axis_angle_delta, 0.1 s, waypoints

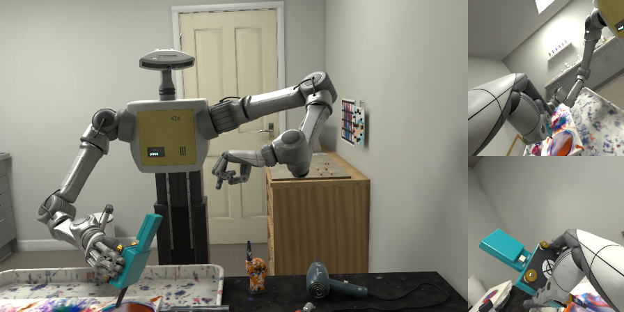R 728 -4 1010, 31 89 -34, 93 -21 30, 86, tips 10 1 134, 26 104 137, 7 102 136, -10 103 132. L 563 221 1150, 0 -57 -82, 0 82 -57, 0, tips 23 -48 86, 19 -52 135, 7 -47 80, -11 -43 71. Base. Camera 1649 283 1437, -98 -2 -18, -1 100 -4

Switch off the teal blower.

right position: -0.2 -0.2 0.2; rotation: 0.75 -0.63 0.19 2.7; gripper: 7.1; thumb: -0.1 5.7 -1.0; index: -0.1 -2.2 0.2; middle: -0.1 -1.9 -0.3; ring: 0.1 -1.0 0.1
left position: 0.0 0.0 0.0; thumb: 0.0 0.0 0.0; index: 0.0 0.0 0.0; middle: 0.0 0.0 0.1; ring: 0.0 0.0 0.1
base: 0.0 0.0 0.0
